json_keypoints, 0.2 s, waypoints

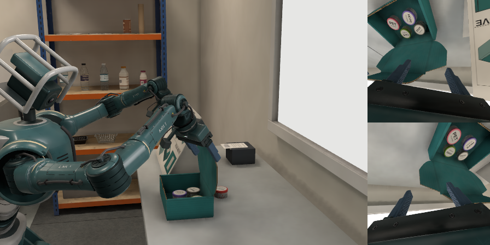R 569 -154 1034, 50 32 -80, -54 84 0, 82. L 557 149 1031, 48 -35 -81, 53 84 -5, 82. Base. Camera 315 -1360 1414, 15 96 -22, 99 -16 -1
{"right": {"points": [508.8, -192.2, 1130.9, 596.6, -196.6, 1034.6, 541.6, -110.9, 1034.4]}, "left": {"points": [499.4, 190.9, 1128.1, 584.2, 192.0, 1029.0, 529.7, 105.9, 1034.0]}, "base": [0.0, 0.0, 0.000]}

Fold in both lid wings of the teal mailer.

{"right": {"points": [509.0, -190.9, 1130.9, 596.0, -196.3, 1034.0, 541.8, -110.0, 1034.1]}, "left": {"points": [510.3, 200.9, 1130.9, 597.2, 204.3, 1033.7, 540.7, 119.3, 1033.8]}, "base": [0.0, 0.1, 0.000]}
